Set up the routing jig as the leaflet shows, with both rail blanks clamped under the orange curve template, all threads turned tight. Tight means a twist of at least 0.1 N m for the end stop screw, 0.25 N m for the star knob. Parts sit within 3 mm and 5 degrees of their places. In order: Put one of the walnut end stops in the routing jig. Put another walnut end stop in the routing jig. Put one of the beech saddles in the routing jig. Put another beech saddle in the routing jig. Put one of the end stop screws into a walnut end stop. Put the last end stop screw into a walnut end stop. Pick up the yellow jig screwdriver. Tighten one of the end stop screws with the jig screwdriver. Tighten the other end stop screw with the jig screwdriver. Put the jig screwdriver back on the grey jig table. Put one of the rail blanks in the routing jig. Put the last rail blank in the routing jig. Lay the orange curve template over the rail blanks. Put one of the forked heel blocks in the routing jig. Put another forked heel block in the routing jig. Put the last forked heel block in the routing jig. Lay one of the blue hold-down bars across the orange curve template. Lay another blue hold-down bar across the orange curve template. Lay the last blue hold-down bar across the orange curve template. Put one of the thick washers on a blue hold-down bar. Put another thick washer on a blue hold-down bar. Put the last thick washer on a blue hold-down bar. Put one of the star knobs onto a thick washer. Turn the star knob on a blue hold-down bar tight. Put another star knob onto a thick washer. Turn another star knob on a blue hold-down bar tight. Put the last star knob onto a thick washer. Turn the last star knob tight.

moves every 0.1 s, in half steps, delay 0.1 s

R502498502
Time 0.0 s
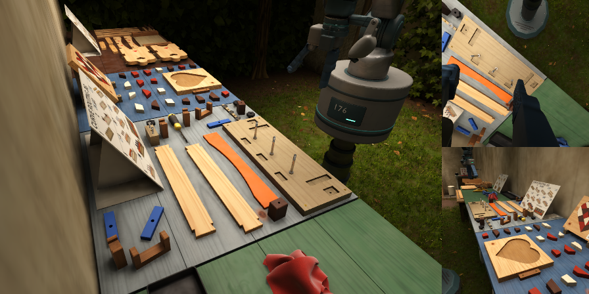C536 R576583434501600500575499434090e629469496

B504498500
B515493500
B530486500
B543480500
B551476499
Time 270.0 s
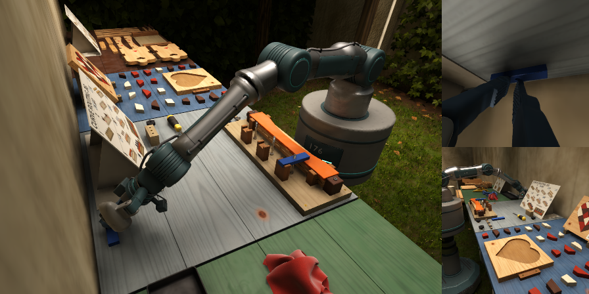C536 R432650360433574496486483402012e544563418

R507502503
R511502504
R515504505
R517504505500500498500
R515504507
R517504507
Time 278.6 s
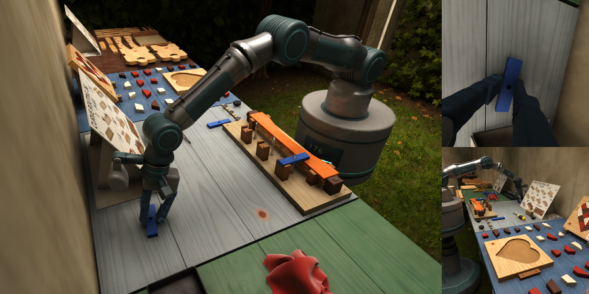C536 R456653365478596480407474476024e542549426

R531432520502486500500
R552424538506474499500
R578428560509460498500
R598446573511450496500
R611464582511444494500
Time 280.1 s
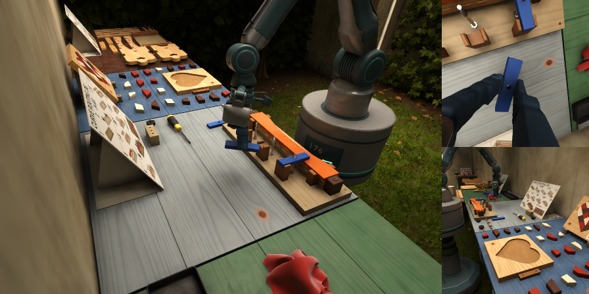C536 R524625415508598480491481402024e575493456

R614478585495440493500
R607488579495444493500
R597500571495450495500
R568514549495466495500
R539522530497480495500
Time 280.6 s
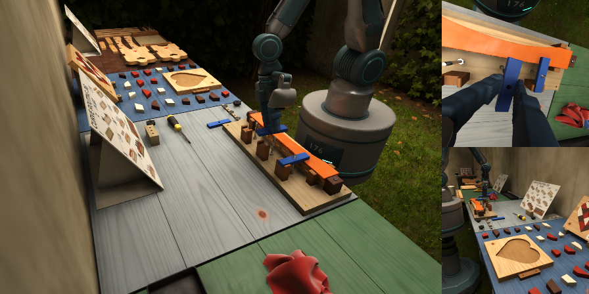C536 R550622434521596481536475410024e589485467

R516518511
R506508503
hold
hold
R502500502
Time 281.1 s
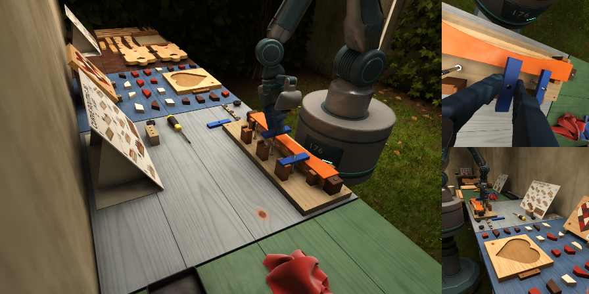C536 R553626436523596482540474412024e588485467

R500506502
R500510500
R500510500500498502500
R500510500
R500510500
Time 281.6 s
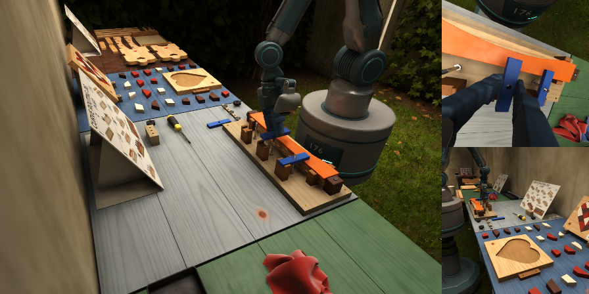C536 R552628436523596482541474413024e586486467

R500510500
R502510500
R502510502
R502510500
R502510500
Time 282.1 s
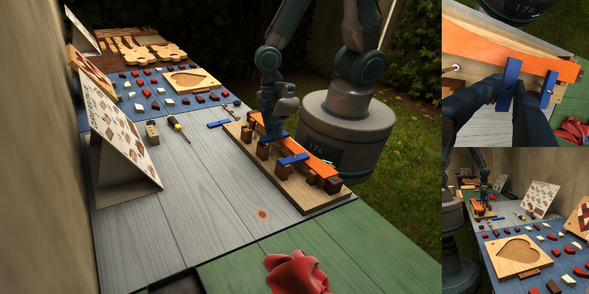C536 R552631436523596482541474413024e583487466

R502510500
R502510500
R502510500
R502510500
R502510500
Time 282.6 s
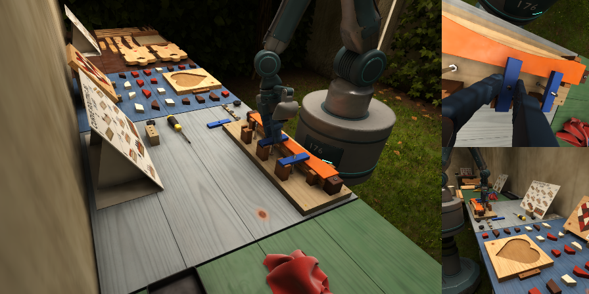C536 R552634436523596482541474413024e580489465

hold
R502498500
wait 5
R502498500500500500510
hold
hold
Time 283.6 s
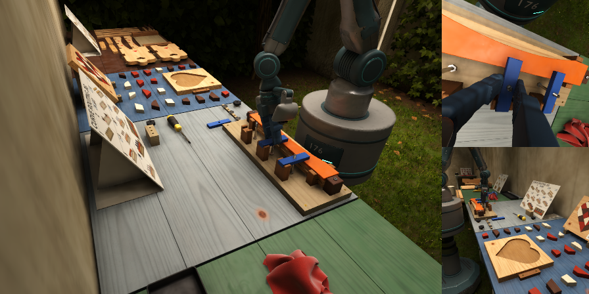C536 R552635436523596482541474413024e579489464

hold
hold
hold
R504476499
R504452501
R493430515502500502500
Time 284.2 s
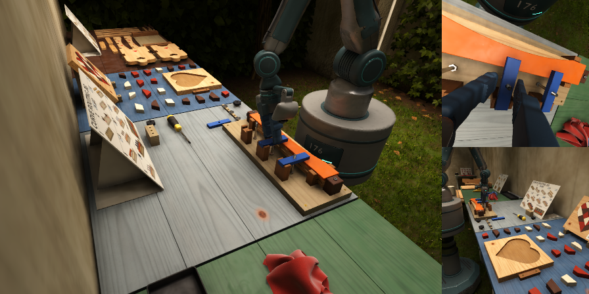C536 R552632436523596482541474413034e580489464

R479426537501500504500
R459448566501498504500
R449480586503498505500
R450504582503498505500
R462510564
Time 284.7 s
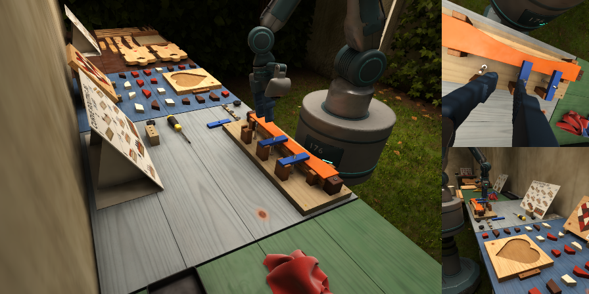C536 R543621450520597483542476413034e589484473

R475510546504500503500
R478508539504500503500
R473510548503498505500
R459516566503498507500
R442524583505498507500
